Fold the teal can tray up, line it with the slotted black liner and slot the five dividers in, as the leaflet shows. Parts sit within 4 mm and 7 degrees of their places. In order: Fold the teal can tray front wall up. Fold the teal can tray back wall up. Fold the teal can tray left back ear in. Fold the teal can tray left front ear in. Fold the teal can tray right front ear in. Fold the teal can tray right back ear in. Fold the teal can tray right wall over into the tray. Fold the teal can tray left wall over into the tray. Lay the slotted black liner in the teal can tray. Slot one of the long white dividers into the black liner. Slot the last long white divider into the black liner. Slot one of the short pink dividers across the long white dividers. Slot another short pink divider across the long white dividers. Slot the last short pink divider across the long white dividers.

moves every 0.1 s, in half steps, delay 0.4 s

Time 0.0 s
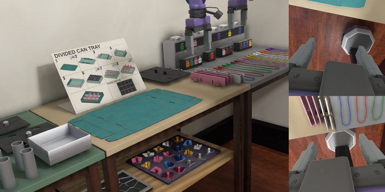C519 R609564673500600500575500566094e693507662 L547570578500600500575500566094e627490572

hold
B495500500
B484500500
B468500500
B455500500
B446500500
B443500500
B445500499
B453500499
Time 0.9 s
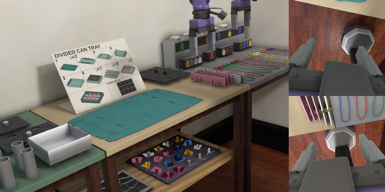C519 R616565665500600499575500566094e700507653 L554571570500600500575500566094e634490563

B465500500
B481500500
B495500502
B502500508
B504500518
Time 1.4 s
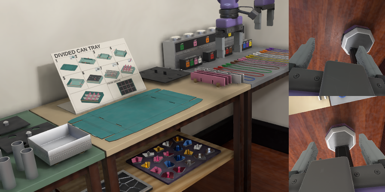C519 R635563644500600500575500566094e718507633 L573570549500600500575500566094e652490543

B504500529
R502496493 L502498493 B505500538
L502498493 B507500546
R497500497 L499500496 B508500553
B509501560
